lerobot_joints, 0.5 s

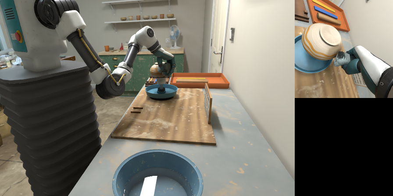R joints 8 23 122 0 -101 22, 415 -378 174, -9 -17 -98, 92 -40 -2, 0, tips 15 47 121, 22 59 125, 4 55 124, -13 51 122, -28 54 109. Torso joints 449. Base. Camera -405 -890 412, 73 58 -36, 60 -80 -5
{"j1.pos": 8.4, "j2.pos": 23.4, "j3.pos": 121.8, "j4.pos": -0.2, "j5.pos": -101.0, "j6.pos": 22.3, "grip.pos": 0, "thumb_x.pos": 15.0, "thumb_y.pos": 46.9, "thumb_z.pos": 120.7, "index_x.pos": 22.3, "index_y.pos": 59.3, "index_z.pos": 125.4, "middle_x.pos": 3.8, "middle_y.pos": 54.9, "middle_z.pos": 124.5, "ring_x.pos": -12.7, "ring_y.pos": 51.4, "ring_z.pos": 121.9, "little_x.pos": -27.9, "little_y.pos": 53.7, "little_z.pos": 109.3, "t1.pos": 448.7, "forward.pos": 0.0, "left.pos": 0.0, "turn_left.pos": 0.0}

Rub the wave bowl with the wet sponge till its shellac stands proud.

{"j1.pos": 8.7, "j2.pos": 22.0, "j3.pos": 121.7, "j4.pos": -2.1, "j5.pos": -102.0, "j6.pos": 21.8, "grip.pos": 0, "thumb_x.pos": 18.8, "thumb_y.pos": 65.4, "thumb_z.pos": 111.2, "index_x.pos": 20.0, "index_y.pos": 42.9, "index_z.pos": 119.1, "middle_x.pos": 4.4, "middle_y.pos": 48.0, "middle_z.pos": 121.2, "ring_x.pos": -12.7, "ring_y.pos": 51.5, "ring_z.pos": 122.0, "little_x.pos": -27.9, "little_y.pos": 53.7, "little_z.pos": 109.3, "t1.pos": 448.8, "forward.pos": 0.2, "left.pos": 0.1, "turn_left.pos": 0.0}
